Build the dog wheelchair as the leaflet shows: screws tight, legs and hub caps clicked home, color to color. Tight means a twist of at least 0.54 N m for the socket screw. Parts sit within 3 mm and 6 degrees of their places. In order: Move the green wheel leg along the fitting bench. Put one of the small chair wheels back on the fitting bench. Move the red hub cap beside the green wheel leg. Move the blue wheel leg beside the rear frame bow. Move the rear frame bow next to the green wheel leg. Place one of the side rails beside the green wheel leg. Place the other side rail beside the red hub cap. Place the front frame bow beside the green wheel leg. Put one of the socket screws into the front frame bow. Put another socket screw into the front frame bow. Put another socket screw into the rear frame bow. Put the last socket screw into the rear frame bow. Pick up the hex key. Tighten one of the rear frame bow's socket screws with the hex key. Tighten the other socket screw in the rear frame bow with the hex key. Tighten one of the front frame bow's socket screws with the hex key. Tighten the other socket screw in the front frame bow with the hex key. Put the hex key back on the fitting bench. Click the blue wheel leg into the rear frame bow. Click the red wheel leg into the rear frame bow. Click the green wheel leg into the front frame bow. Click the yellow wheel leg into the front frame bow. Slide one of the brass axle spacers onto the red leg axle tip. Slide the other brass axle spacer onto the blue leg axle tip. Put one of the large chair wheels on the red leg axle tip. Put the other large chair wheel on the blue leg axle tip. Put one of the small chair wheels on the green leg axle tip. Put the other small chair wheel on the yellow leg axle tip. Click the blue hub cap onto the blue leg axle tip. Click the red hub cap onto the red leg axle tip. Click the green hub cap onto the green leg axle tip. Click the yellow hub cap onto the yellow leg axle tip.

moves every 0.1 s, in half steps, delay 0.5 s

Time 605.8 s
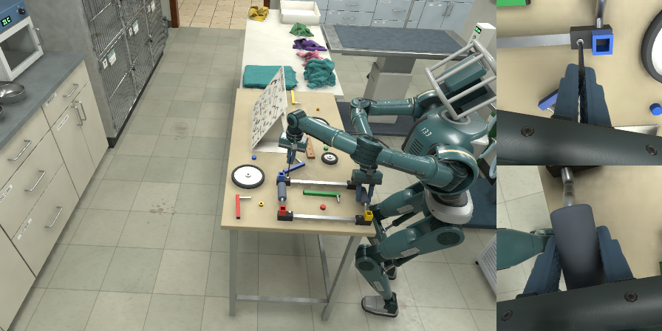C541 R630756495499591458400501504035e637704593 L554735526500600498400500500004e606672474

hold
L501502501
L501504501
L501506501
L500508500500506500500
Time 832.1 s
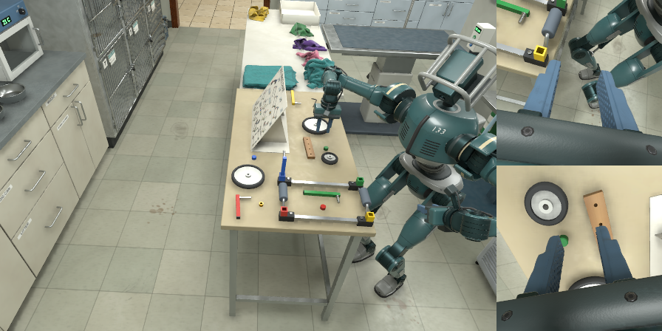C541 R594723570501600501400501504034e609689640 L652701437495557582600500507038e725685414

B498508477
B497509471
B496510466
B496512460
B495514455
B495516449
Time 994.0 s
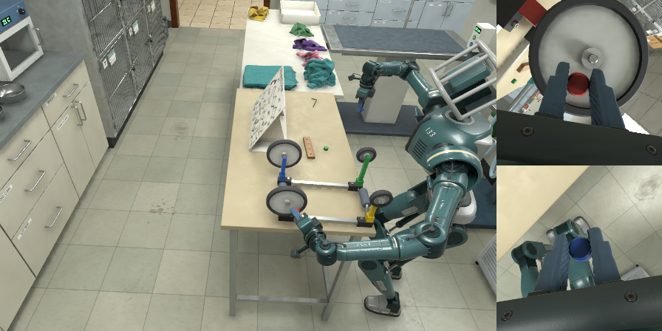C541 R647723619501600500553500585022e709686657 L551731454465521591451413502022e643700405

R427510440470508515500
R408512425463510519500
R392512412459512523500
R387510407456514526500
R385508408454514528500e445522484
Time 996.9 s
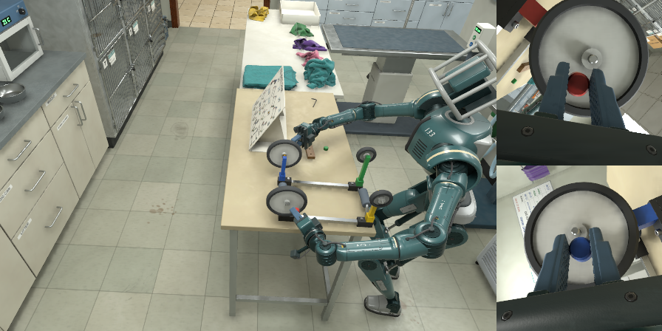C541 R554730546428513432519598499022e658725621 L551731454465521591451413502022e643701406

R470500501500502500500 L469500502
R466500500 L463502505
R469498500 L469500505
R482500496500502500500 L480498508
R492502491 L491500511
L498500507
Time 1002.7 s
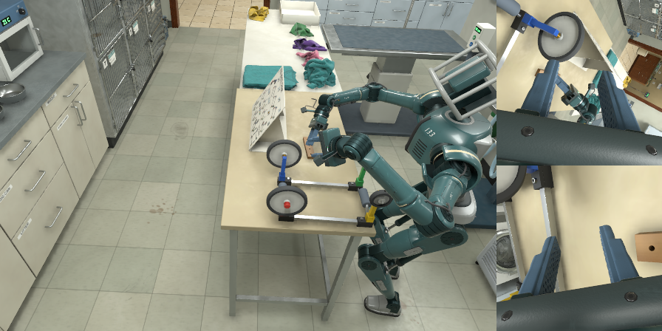C541 R584741568470577443489556582041e664704637 L563675479459566563477426563041e638678410

R550514546540476486500 L537520556446504528500
R543512539534478486500 L533542551459504521500
R534508529526484489500 L525572540476502512500e480490536
R524506519517490492500 L518590530490500504500e481508521
R510502510509496497500 L514580520497500500500
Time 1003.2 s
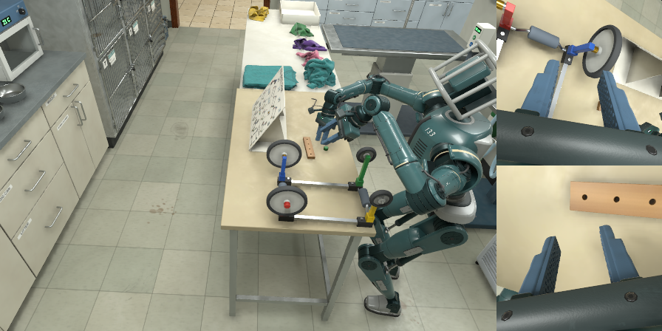C541 R599746581489596476467519592041e665695639 L575676496439577519497474596041e630664423

R503502503 L511560514
L504530507
L501510501
hold
hold
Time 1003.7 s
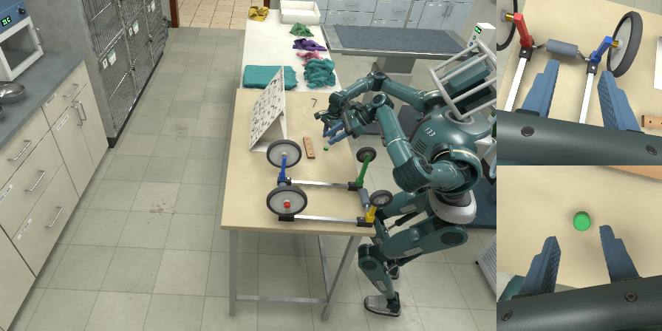C541 R609749590500600499453501588041e665692639 L582692507429571500501501600041e624662433

R499518499
R499534499
R500540500500498500500
R500538500
R499536499
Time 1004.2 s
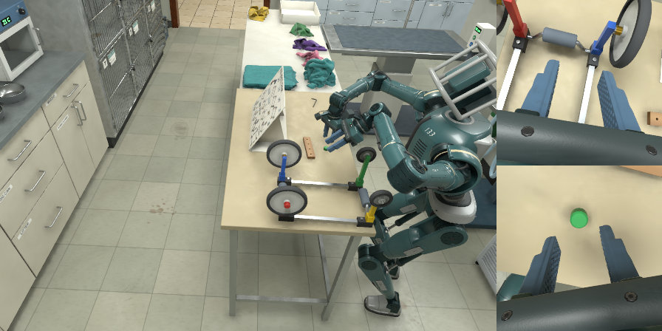C541 R609749590500600500453500588041e665692639 L583698509430571500501501600041e623663434

R497532500
R500530500
R500526500
R500516500
hold
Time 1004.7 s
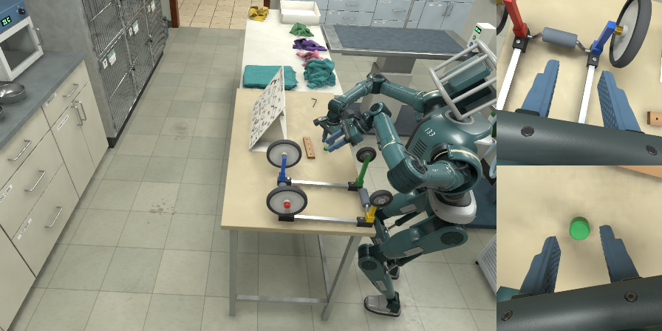C541 R609758590500600500453500588041e665697639 L583697509430571500501501600041e623663434

hold
R500500500500500500460
hold
hold
hold
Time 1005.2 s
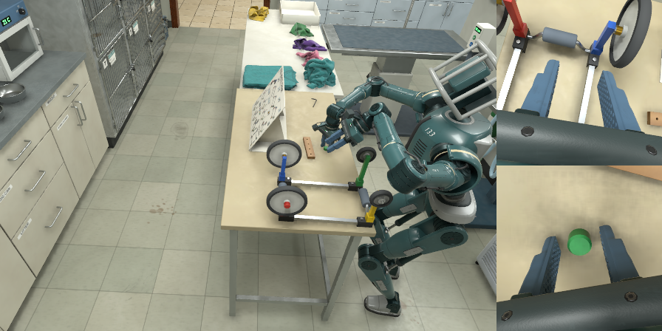C541 R609764590500600500452500588041e665699638 L583697509430571500501501600041e623663434

hold
hold
hold
hold
R500478500
R500454500
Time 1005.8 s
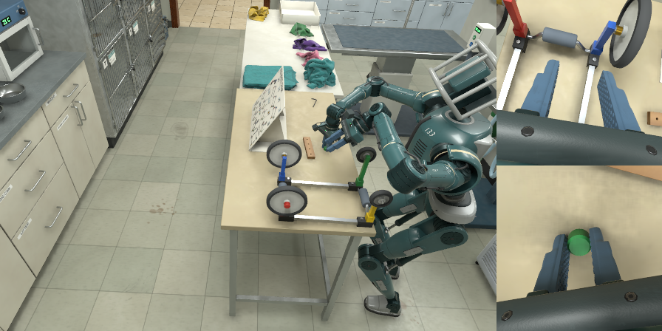C541 R609764590500600500453500588022e665699638 L583697509430571500501501600041e623663434

R500434500
R500422500
R500404500e497448497
R500392500e500442497
R500394500e496454493
R500406500e499458493 L500500500
R500426500e499464493
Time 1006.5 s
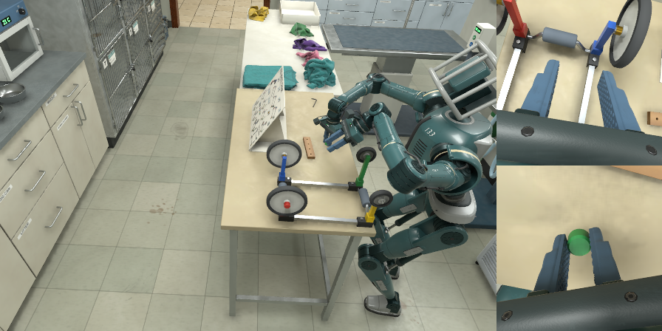C541 R609751590500600500453500588022e665694639 L583697509430571500501501600041e623663434

R500450500
R500476500
R500492500
hold
hold
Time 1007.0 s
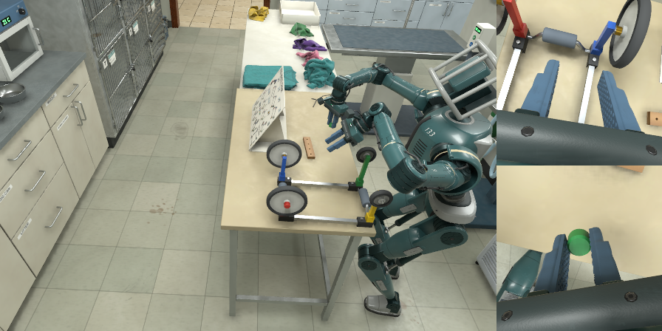C541 R608725590500600500452500588022e665681638 L583698509430571500501501600041e623663434

hold
B500496499
B502490498
B503483496
B504477494
B505472493
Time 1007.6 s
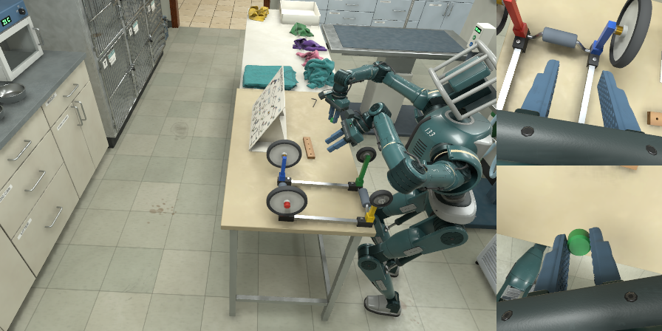C541 R608722590500600500453500588022e665680637 L583698509430571500501501600041e623663434

B506469493
B506467492
B506466491
B506466491
B505469493
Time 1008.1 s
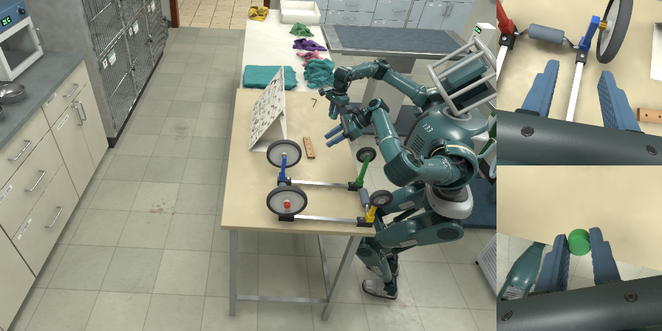C541 R611722601500600500454500589022e668680648 L584698520430571501503501600041e623663445

B504474494
B504479495
B503485496
B502491498
hold
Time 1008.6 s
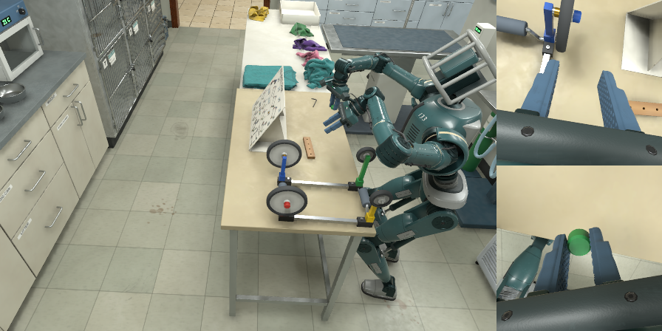C541 R615722623500600500457500590022e674680667 L586698543430571503506501600041e622663466

B501498499
B503494498
B505489497
B507486496
B509483495
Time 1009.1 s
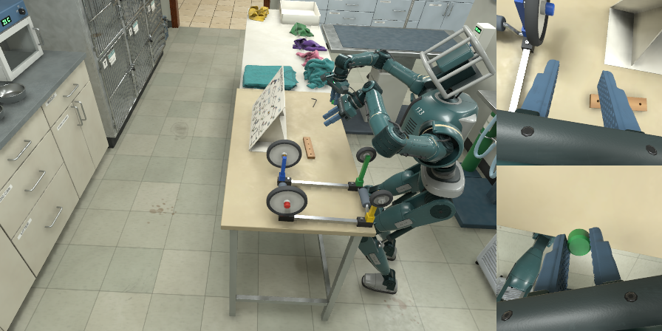C541 R617722631500600500458500591022e676680675 L587698552430571504507501600041e622663474

B511480494
B512476493
B514473492
B515471492
B516469491
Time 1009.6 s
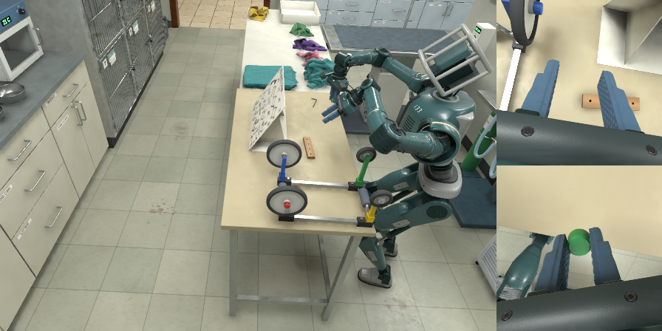C541 R617722638500600500459500591022e677680682 L587698559430571505508501600041e621663482

B517467491
B518466490
B519464489
B519462489
B520461489
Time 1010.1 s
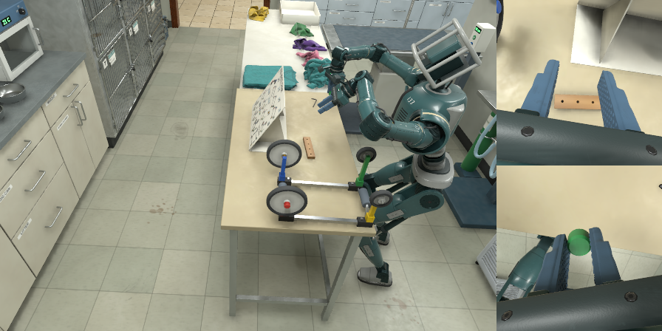C541 R617722658500600500462500592022e678680699 L584698580430571507511501599041e616663501

B520461489
B520461489
B520461489
B520461489
B520462489
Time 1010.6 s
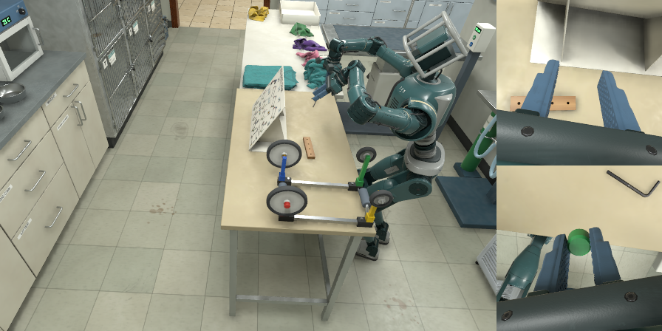C541 R619722684500600500465500594022e681680723 L583698607430571510515501599041e611663528

B519464489
B518465489
B517466490
B516468491
B515471492
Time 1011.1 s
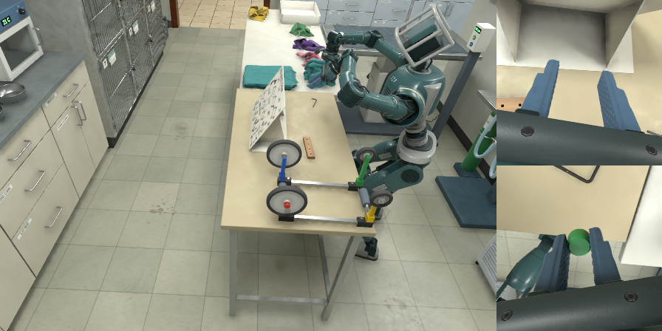C541 R621722712500600500469500595022e685680748 L582698637431571513519501598041e607663556

B514474493
B513476493
B511480494
B509483495
B507486496
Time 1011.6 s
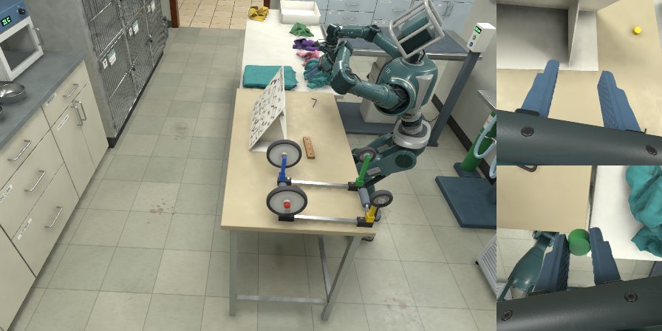C541 R624722735500600500473500596022e690680769 L582698661431571515523501597041e605663579

B506489497
B504493498
B502496499
hold
hold
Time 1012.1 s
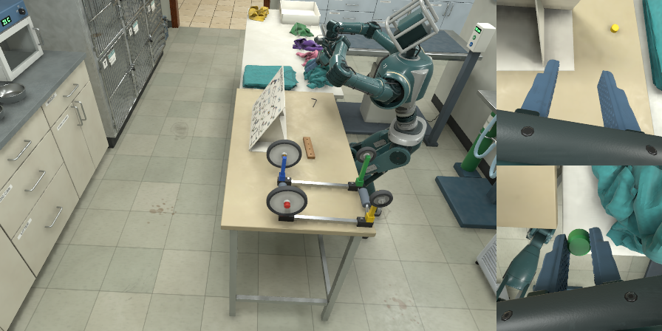C541 R627722749500600500475500597022e693680781 L583698676432571517525501597041e604663594

hold
hold
L487516510
L471536522
L454558539
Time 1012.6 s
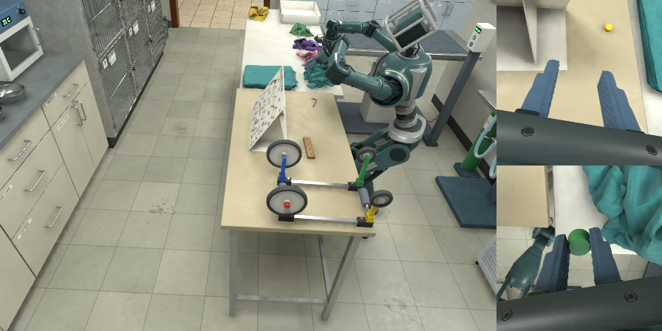C541 R627722751500600500475500597022e693680784 L583698679432571517525501597041e603663596

L441572549500502500500
L433584554
L428588558e481538552
L427590560e484538558
L427592560501502501500e486542561
L427590560
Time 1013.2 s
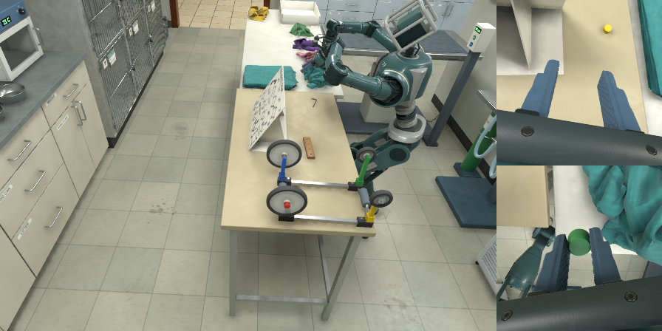C541 R627722751500600500475500597022e693680784 L576707685432571517525501597041e600669603

L427590560
L434584556500502500500
L440576550
L453556540501502501500
L469538528
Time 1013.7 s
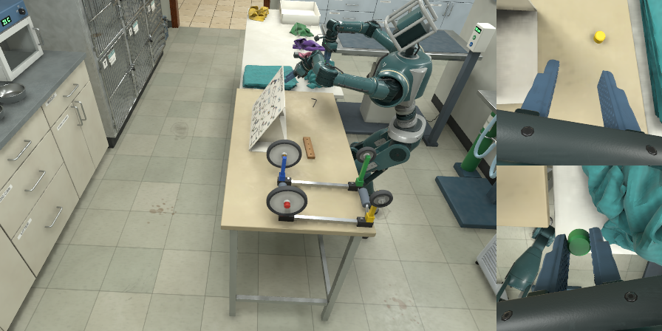C541 R627722752500600500475500597022e693680784 L556731700432571517526501597041e596680618

L484518515
hold
hold
hold
hold
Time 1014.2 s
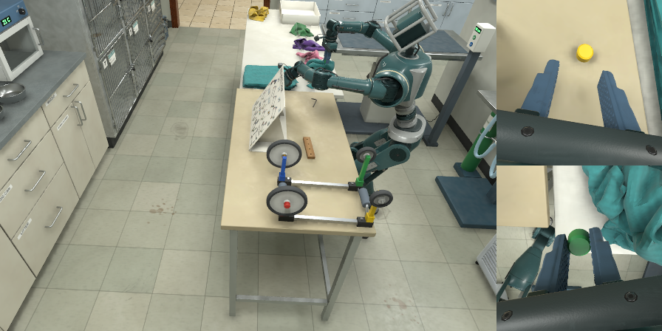C541 R627722752500600500475500597022e693680784 L541751712432571517527502596041e596692633

L500500500
L491508503
L474524508500502500500
L466534511
L467536509
L473530510
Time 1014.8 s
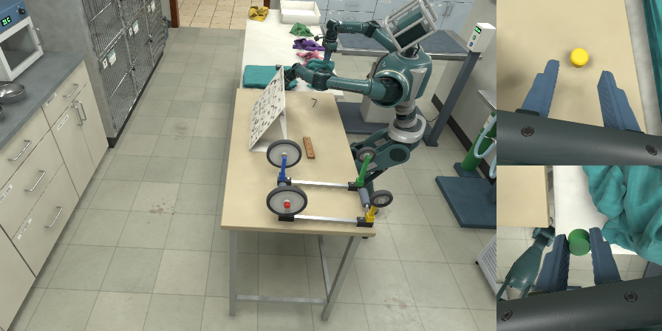C541 R627722752500600500475500597022e693680784 L539752713432571518527501596041e596693634

L474526508
L480520505
L491510503
hold
hold
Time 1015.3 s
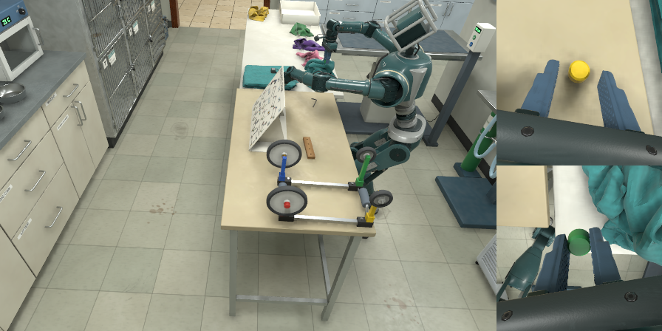C541 R627722752500600500475500597022e693680784 L532760716432571519528502596041e598699640

L500500500501500501460
hold
L500500500500500500500
hold
hold
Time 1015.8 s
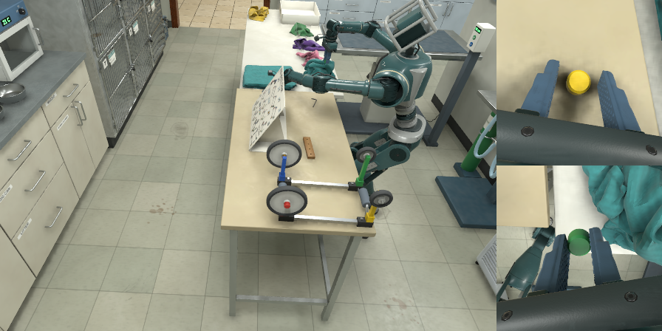C541 R627722752500600500475500597022e693680784 L529762716432571519528502596041e599701642

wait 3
R499498496497498508500 L500476500
R499496490494494517500 L500448500
R500494486491490525500 L500422497
R499494482488488534500 L503408494500500497500e495444480
R499492476485486542500 L504388493501500496500
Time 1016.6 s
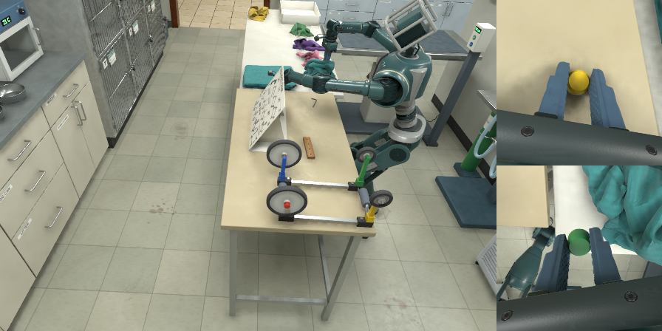C541 R627722752500600500475500597022e693680784 L529762716432571519528501596022e599701642

R499490473482484545500 L507374490
R499486470481484546500 L509368492501498499500
R499486470478484546500 L507368490501498496500
R502486470477484545500 L507368490
R502484470475484546500 L506370489501500496500
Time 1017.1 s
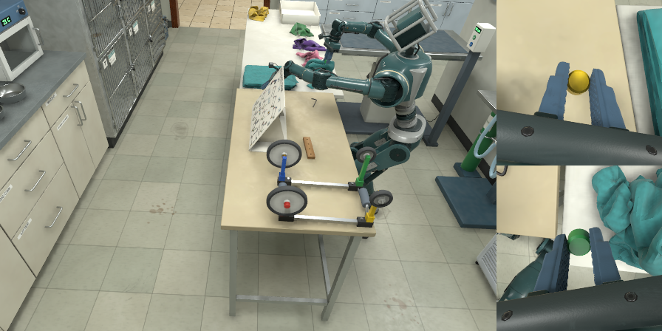C541 R627720747474596490466501594022e704684789 L530741715433571519528500596022e597689637

R503482469474482545500 L510376485503498494500
R505482470473482543500e565530501 L519388476506498492500
R505482470471482542500e561526499 L537422452512496483500
R506482469471484542500 L553460426517492472500
R506480469468484542500 L566486405522490462500
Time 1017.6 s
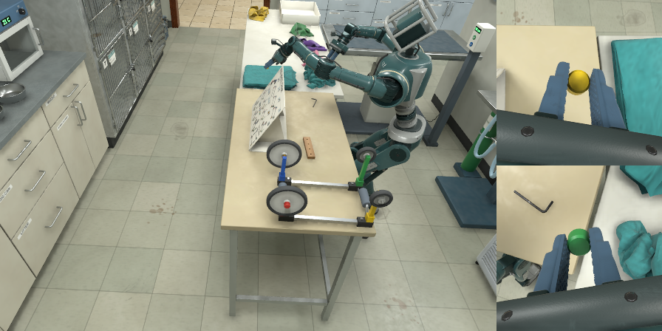C541 R627717740443576469454502589022e723694794 L532709713434573520527498596022e599673634

R509480472468484539500 L578500396526492455500e497512374
R507482479473486535500 L582504392528490454500e507522367
R506484480476488529500 L584504391529490455500e516532370
R504488485481490521500 L582504392529490455500e527540373
R504492490487494515500 L579506395527490457500
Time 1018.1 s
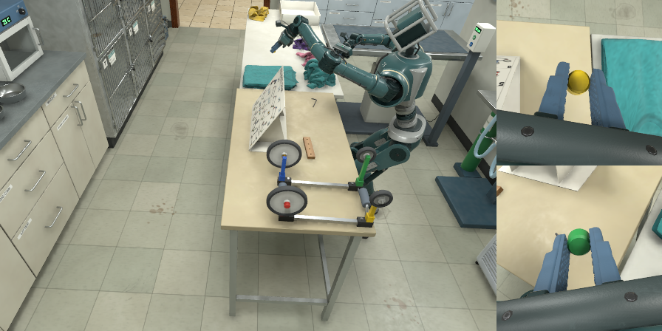C541 R628712731427537443440502580022e737702793 L541687701446580526521483596022e599666617

L572522408525492462500
L558540427520494472500
L536548451513496482500
L520544472506498489500
L510528487
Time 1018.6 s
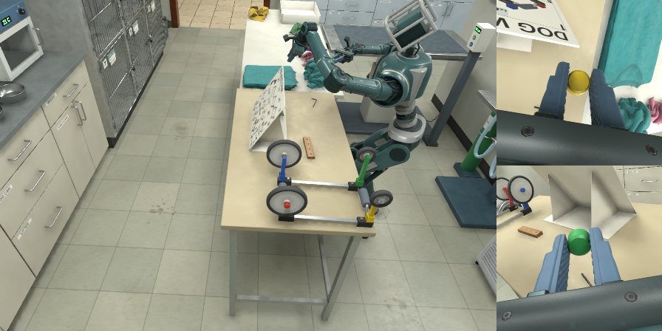C541 R630708726428502431431502572022e739717789 L565687669479586547498451587022e605674583

hold
hold
hold
B500501501
B499503502
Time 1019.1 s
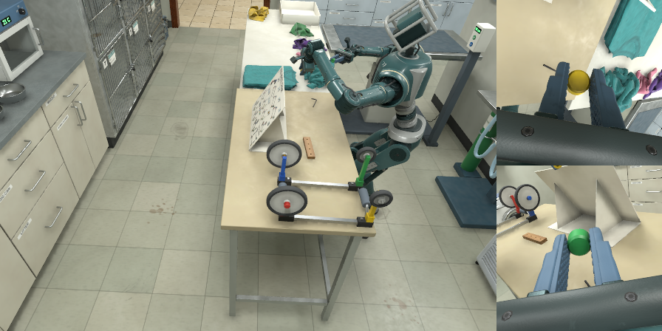C541 R630708726428501430430502572022e739718789 L575696658490582556487443581022e613683568

B497505505
B496508508
B495512511
B494515513
B492517516
B491519518
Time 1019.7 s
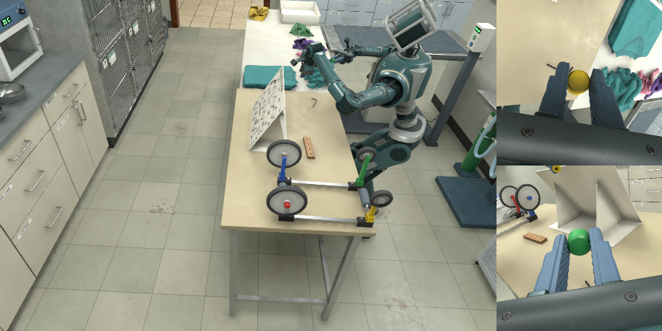C541 R629708724429501430430502571022e738718788 L575697655490582556486443581022e614683566

B490522521
B489524523
B487527525
B486529527
B486531529
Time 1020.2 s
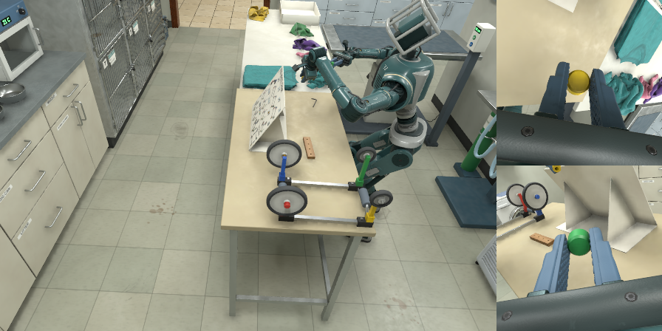C541 R625708709433501426426502567022e731718780 L574697637486582555481443580022e618683551

B485532530
B484533531
B483535533
B483536535
B482538536
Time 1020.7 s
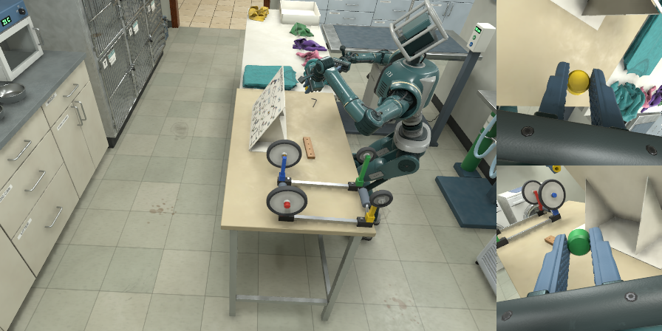C541 R620708686440501420420502560022e718718765 L576697609481582554474443578022e628683526

B482539536
B482539536
B481539538
B481539538
B481539537
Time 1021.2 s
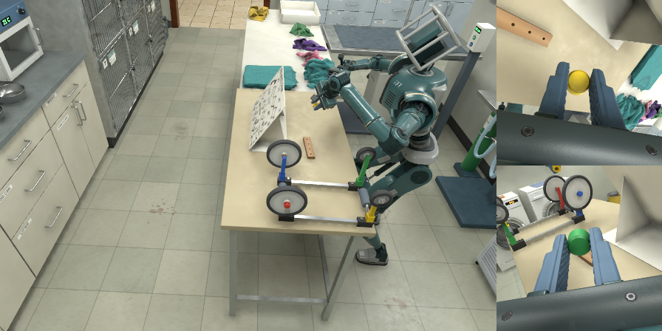C541 R616708653451501413413502549022e703718744 L583697571475582551464443574022e645683496

B481539536
B482538536
B482537536
B483537535
B483536533
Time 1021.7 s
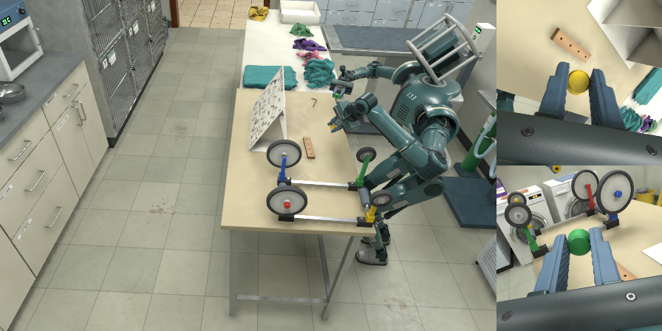C541 R617708616463501407407502537022e691718718 L595697531468582547454443569022e668683464

B484535532
B484533531
B485531530
B486529528
B488526525
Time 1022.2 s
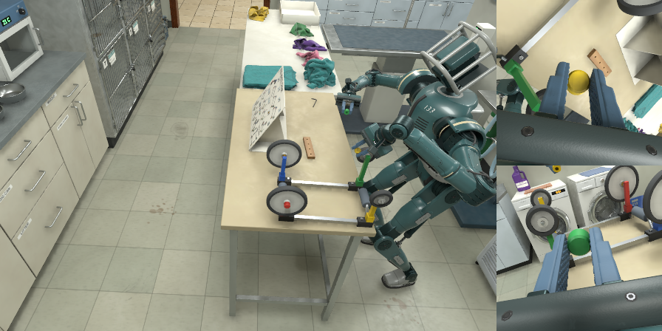C541 R623708581476501403403502524022e682718693 L612697494462582542446443562022e693683438

B489525523
B490523521
B491520519
B492517517
B493515514
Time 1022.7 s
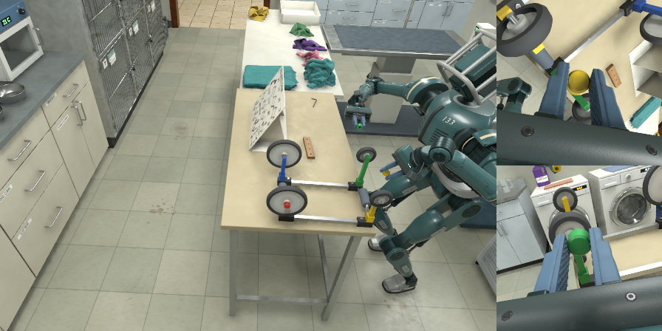C541 R631708554487501401401502513022e678718671 L630697466458582538439443556022e716683419

B495512511
B496509508
B497506506
hold
hold
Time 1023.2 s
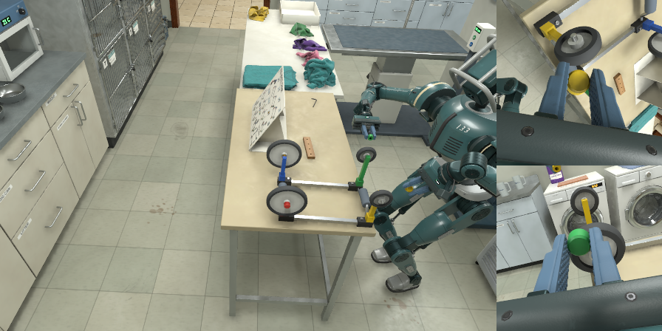C541 R638708537494501400400502506022e676718658 L643697449455582535436443551022e732683409

hold
hold
hold
R481500510 L493518504511498497500
R466506519500498500500 L486538511526494495500
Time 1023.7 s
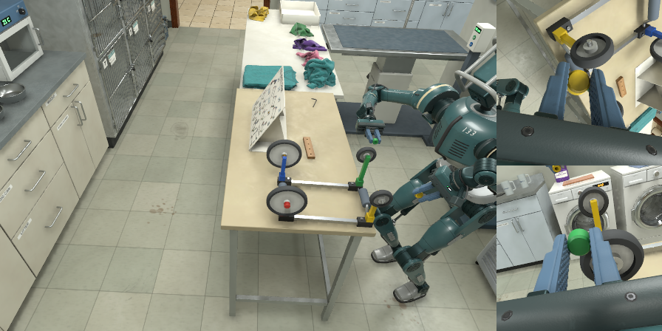C541 R640708533495501400400502505022e676718654 L646697445455582534435443550022e736683406

R466532519 L474560517541492491500
R477554511 L469572519551490487500
R487556507 L467578521555488488500
R494546503 L469574519552488491500
R500526500 L476556512541490493500
